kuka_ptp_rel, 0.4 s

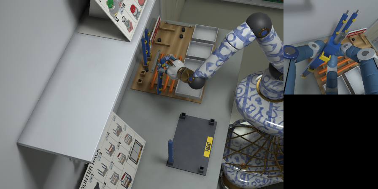R joints -19 23 14 117 89 -62 54, 584 74 330, 72 -54 -42, -65 -74 -16, 9, tips 0 -19 146, 7 6 143, -6 7 143. Torso joints 577. Base. Camera 287 1075 1684, 21 -50 -84, -96 -28 -8

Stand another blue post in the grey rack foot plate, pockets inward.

PTP_REL {A1 -9.43, A2 14.67, A3 1.32, A4 -24.30, A5 22.75, A6 -28.16, A7 -3.94}
GRIP(0.0)
